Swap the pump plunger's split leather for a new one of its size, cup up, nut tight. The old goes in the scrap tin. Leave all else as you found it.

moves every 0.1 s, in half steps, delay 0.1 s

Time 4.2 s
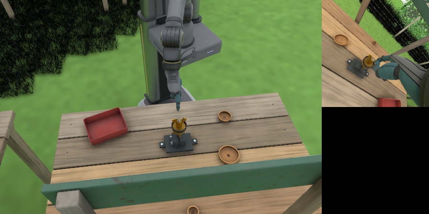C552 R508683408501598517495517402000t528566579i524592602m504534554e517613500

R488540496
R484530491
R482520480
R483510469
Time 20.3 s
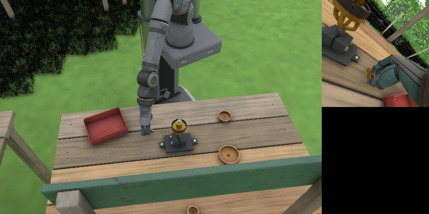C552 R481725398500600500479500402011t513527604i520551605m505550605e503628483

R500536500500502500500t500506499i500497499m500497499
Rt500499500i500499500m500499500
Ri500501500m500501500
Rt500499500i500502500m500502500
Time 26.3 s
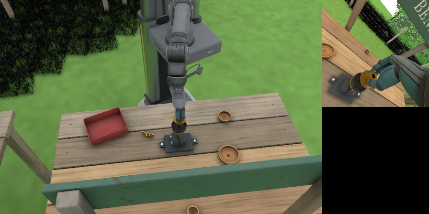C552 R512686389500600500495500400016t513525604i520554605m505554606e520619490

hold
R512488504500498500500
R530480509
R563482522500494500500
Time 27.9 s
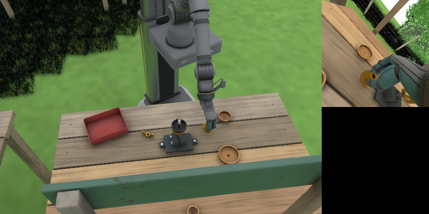C552 R542719399500600500511500401016t513525604i520554605m505554606e529623486

R500544500500498500500t500510498i500496499m500494498
R500526500t500503499i500499499m500498499
Rt500499500i500501500m500501500
R500504500t500499500i500502500
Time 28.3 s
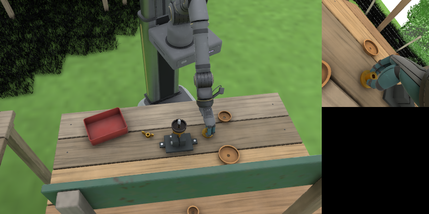C552 R542728399500600500513500401017t513524604i520554605m505554606e529627482

Rt500499500i500502500m500502500
Rt500498500i500503500m500503500
Rt500494500i500505500m500508500
Rm500506499
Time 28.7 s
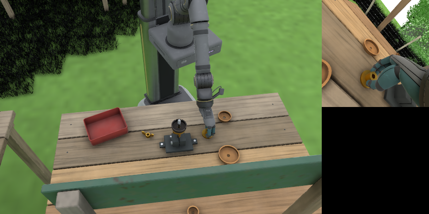C552 R542728399500600500513500401021t513522604i520556605m505556606e529628482

Rt500496500i500504500
hold
hold
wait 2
R500478500t500494500i500506500m500505500
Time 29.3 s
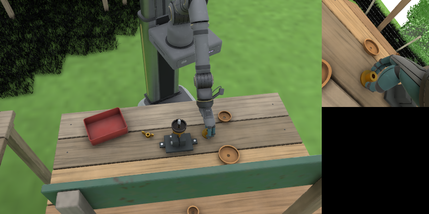C552 R542728399500600500513500401032t513517604i520562605m505562605e529628482

R498454499500502500500t500489500i500511500m500511500
R496416499500504500500t500484500i500516500m500516500
R490386498500506500500t500486500i500514500m500514500
R480366494500510500500
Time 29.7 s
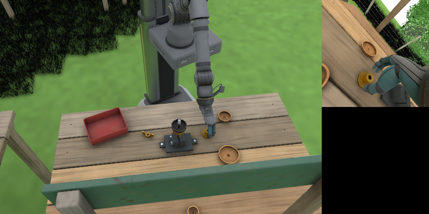C552 R542723399500600500512500401050t513508605i520571605m505571605e529625484

R468356490500512500500
R451360483500514500500
R431370477500514500500
R408394468500514500500
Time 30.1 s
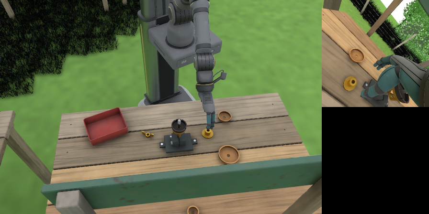C552 R538702398500600500506500400068t513499605i520580605m505580605e529618493

R388422461500514500500
R382466460500512500500
R388506461502510501500
R415538472502508501500
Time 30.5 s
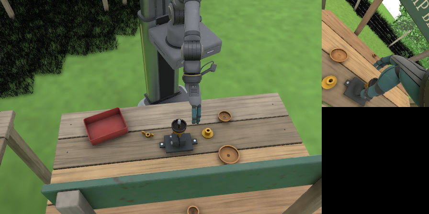C552 R523688392500600500499500400069t513499605i520580605m505580605e524617493

R445554481500506500500
R474556492
R491552496
R497544498
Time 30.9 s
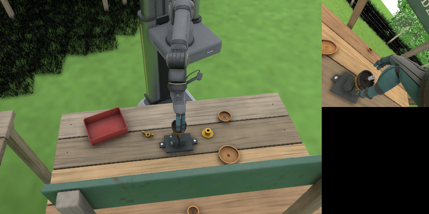C552 R512694389500600500495500400069t513499605i520580605m505580605e520621488

R500540500
hold
R500514500
hold
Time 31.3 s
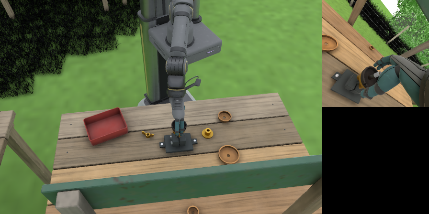C552 R512701389500600500495500400069t513499605i520580605m505580605e520622486

R500502500t500503500i500497500m500497500
Rt500508500i500491500m500491500
Rt500512500i500487500m500488500
Rt500512500i500488500m500488500
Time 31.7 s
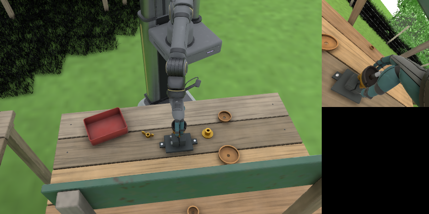C552 R512702389500600500495500400063t513501605i520577605m505577605e520623486

Rt500507500i500497500m500493500
Rt500502500i499500500m500499500
Rt501507500i499498500m500498499
Rt501511500i499495500m500496499
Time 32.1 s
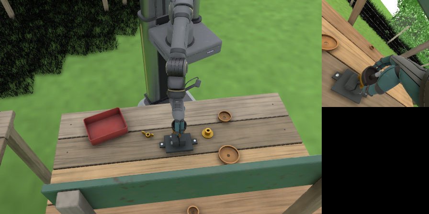C552 R512702388500600500495500400051t513507605i520571605m505571605e520623486

R500498500
R500488500t500512499i499492500m500493499
R500476500
R500464500
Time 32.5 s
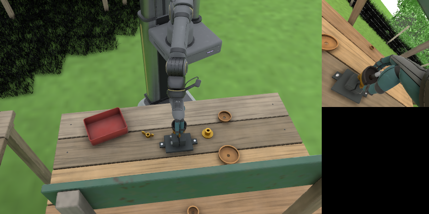C552 R512701389500600500495500400049t513509605i520570606m505571605e520623486

R500458500i500493499m500493499
R500454500
R500454500
R500454500
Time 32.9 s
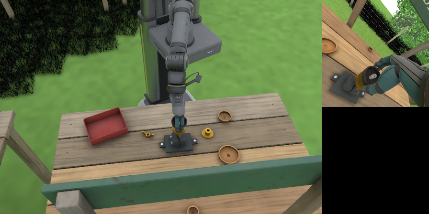C552 R512695389500600500495500400048t513509605i520569605m506570605e520621488

R500456500
R500468500
hold
hold
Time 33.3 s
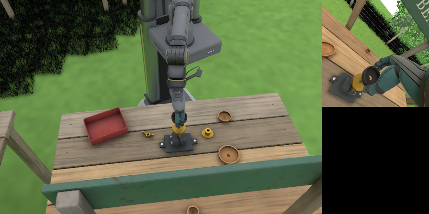C552 R512689389500600500495500400048t513508605i521569605m506570605e520620489

hold
hold
R492484502500502500500
R477474506500504500500
R445474513500508500500
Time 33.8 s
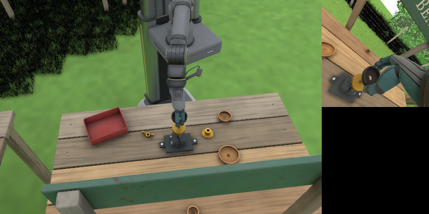C552 R512688389500600500495500400048t513508605i521569605m506570605e520620490

R414486523500510500500
R386508531500514500500
R371524535500518500500
R367538537500522500500
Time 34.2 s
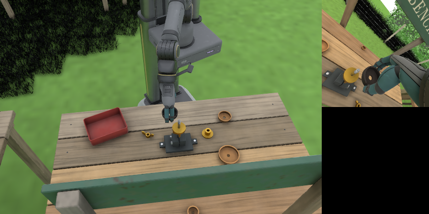C552 R501685391500600500490500400048t513508605i521569605m506570605e517618492

R366546536502524501500
R367554537502526501500
R368558535500526500500
R370562536500526500500
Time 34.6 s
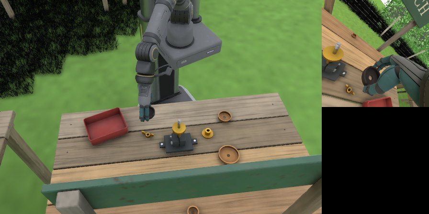C552 R480692396500600500478500402048t513508605i521569605m506570605e511619491

R371562535500526500500
R371564535500526500500
R372564533499524502500
R380564533499522502500
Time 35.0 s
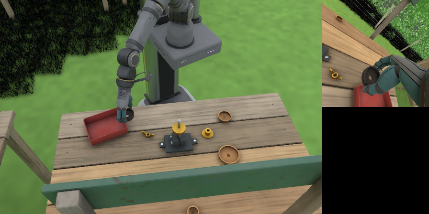C552 R460701402501600500465500406048t513508605i521569605m506570605e503623489

R389560530499518502500
R410552525502514501500
R428542520
R455528512
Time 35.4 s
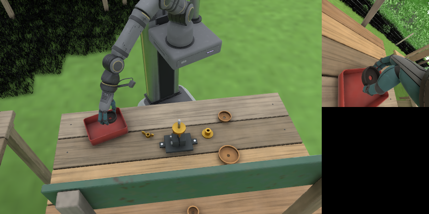C552 R442711406500600500455500410048t513508605i521569605m506570605e494629486

hold
hold
hold
hold
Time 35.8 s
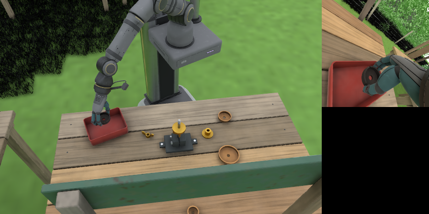C552 R436714408500600500454500411048t513508605i521569605m506570605e491632485

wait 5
R502520497
R502542497498500499500
R502564497
R501574498
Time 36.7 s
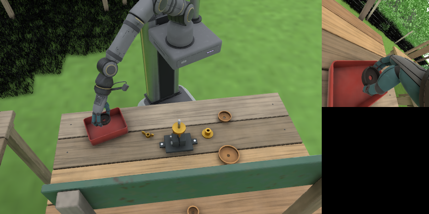C552 R437717407500600500454500411048t513508605i521569605m506570605e490633485

R501568498
R501556498t501509499i499496500m500495499
R501534498t500503500i500499500m500498500
R502518501t500499500i500501500m500501500
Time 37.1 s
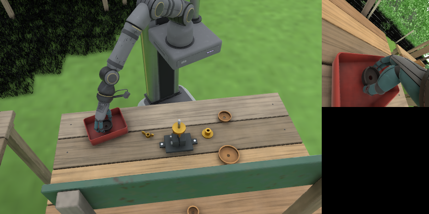C552 R437727407500600500454500411049t513508605i520569605m506570605e487637483

Rt500499500i500501500m500502500
Rt500499500i500502500m500502500
Rt500498500i500503500m500503500
Rt500495500i500507500m500505500
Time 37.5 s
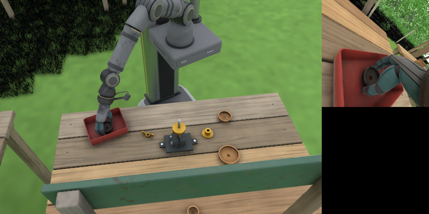C552 R437730407500600500454500411053t513506605i521571605m506572605e486638483

Rt500493500i500507500m500506500
Rt500495500
Rt500498500
hold
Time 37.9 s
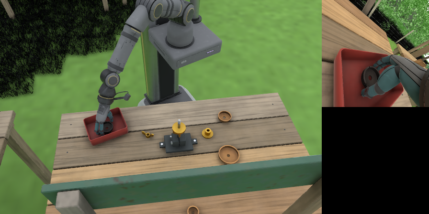C552 R437730407500600500454500411065t513500605i521578605m506578605e486638483

hold
R501480498t500499500i499502500m500502500
R501460498
R507434500
R519418501500496500500
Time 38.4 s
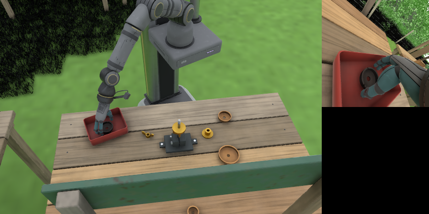C552 R437726407500600500454500411068t512499605i520580605m506580605e487638483

R550414505500492500500
R583416507500488500500
R615430509500484500500
R634444510502480501500
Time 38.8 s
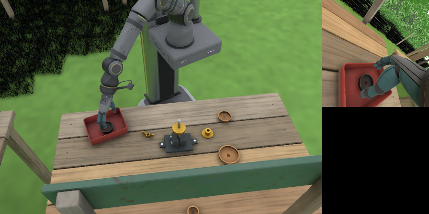C552 R444714408500600499457500410068t512499605i520580605m506580605e492629487

R644462510502476501500
R648472510502474501500
R650480512500474500500
R652486513501472498500
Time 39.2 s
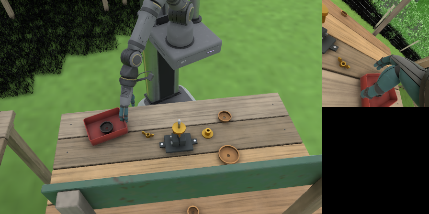C552 R466707410499600500469499405068t512499605i520580605m506580605e502620493

R652492513501470498500
R653496511501470498500
R653500511500470500500
R653502511500470500500
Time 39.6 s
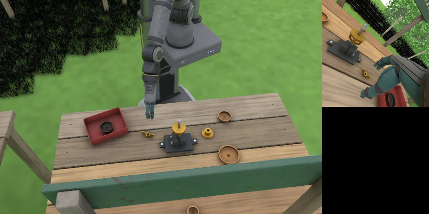C552 R490706412500600500484500401068t512499605i520580605m506580605e510614499

R652506513501468498500
R653508511501468498500
R652512513501470498500
R650516512500470500500
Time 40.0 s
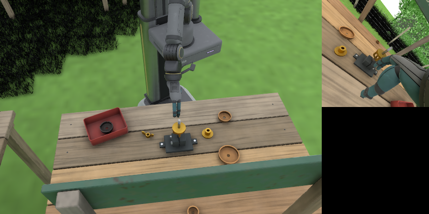C552 R513707415500600500500500400068t512499605i520580605m506580605e515612502

R650518512500472500500
R650524512500472500500
R650528512500474500500
R646534511500476500500
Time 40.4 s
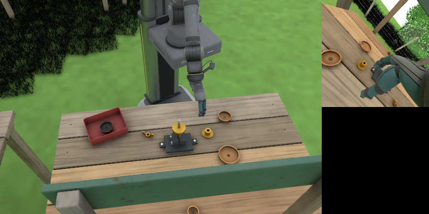C552 R536710417499600500515500401068t512499605i520580605m506580605e522612502

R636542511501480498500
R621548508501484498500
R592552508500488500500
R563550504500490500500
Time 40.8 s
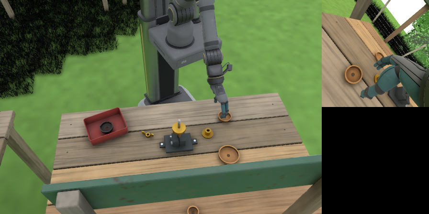C552 R557716419500600500526500403068t512499605i520580605m506580605e531615499

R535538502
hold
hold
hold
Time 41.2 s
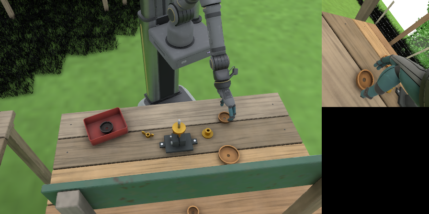C552 R563722419499600500529500404068t512499605i520580605m506580605e536619495

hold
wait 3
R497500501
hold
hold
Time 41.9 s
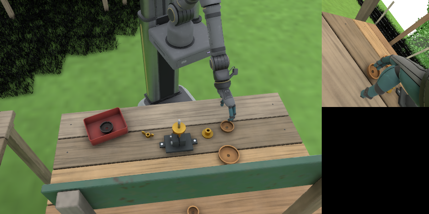C552 R563722419500600500529500404068t512499605i520580605m506580605e536619495

hold
R499494484
R500488468
R500488444
R502496431
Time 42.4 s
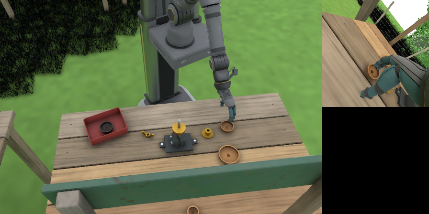C552 R563722418500600500529500404068t512499605i520580605m506580605e536619494

R501512435
R501528450
R499540470
R500544486
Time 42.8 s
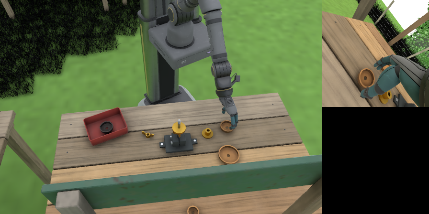C552 R563723408499600500529501404068t512499605i520580605m506580605e536623488

R499544494
R501538498
R500526500
hold
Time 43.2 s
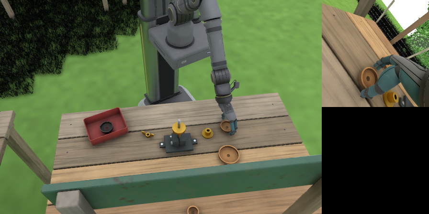C552 R563729406499600500529500404068t512499605i520580605m506580605e537628484

hold
Rt500502500i500497500m500497500
Rt500508500i500491500m500492500
Rt500511500i500488500m500488500
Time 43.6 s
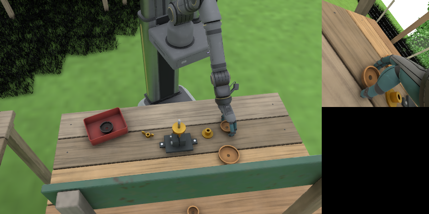C552 R563731406500600500529500404068t512499605i520580605m506580605e537628483

Rt500511500i500488500m500488500
Rt500511500i500493500m500490500
Rt500501500i500499500m499500500
Rt501506500i500499500m500499499
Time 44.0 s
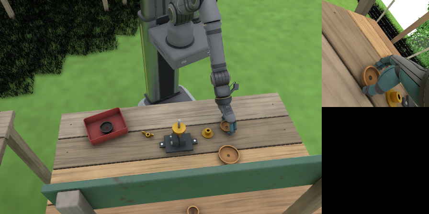C552 R563731406500600500529500404050t512506605i520569605m506569606e537628483

Rt501512499i500496500m500497499
Rt501513499m500495499
R498490499t500513499i499493500m500494499
R498482499i499492499m500493499
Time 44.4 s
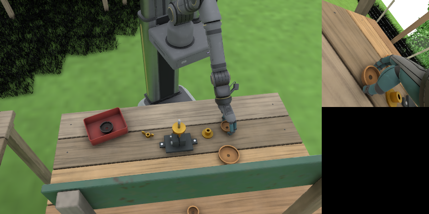C552 R563731406500600500529500404049t513508605i520570605m506570605e537628483

R498472499
R500470500m500493499
R500474500
hold
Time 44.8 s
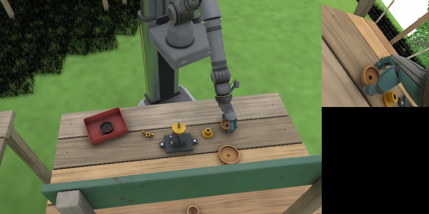C552 R563727406500600500529500404048t513508605i520569605m506569605e537627485

hold
hold
hold
R495482497500502500500
R485464494500504500500
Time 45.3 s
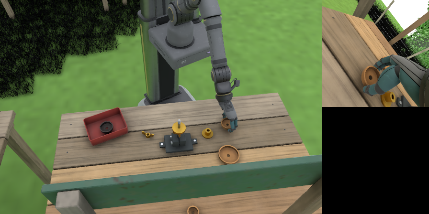C552 R563726407500600500529500404048t513508605i520569605m506569605e537626486

R466438489500506500500
R447420482500510500500
R429406475500514500500
R416402471500518500500
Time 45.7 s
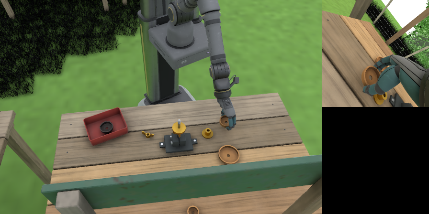C552 R560719405500600500527500404048t513508605i520569605m506569605e535623489

R407402469500520500500
R401406468500522500500
R399408467500522500500
R395412466500524500500
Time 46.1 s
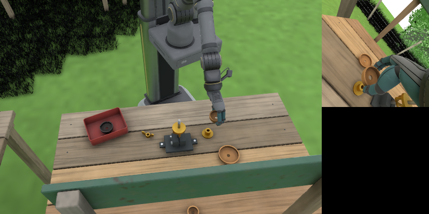C552 R546704400500600500517500401048t513508605i520569605m506569605e530618493

R391416464500522500500
R389422464500522500500e483500496
R391432464500520500500
R396448464500516500500
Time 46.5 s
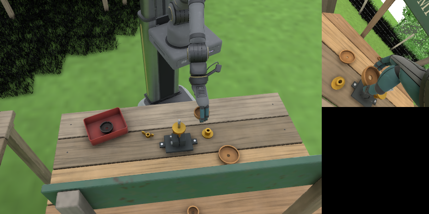C552 R530691395500600500505500400048t513508605i520569605m506569605e527617494

R410472469500512500500
R423496474500510500500
R448516484
R471528489
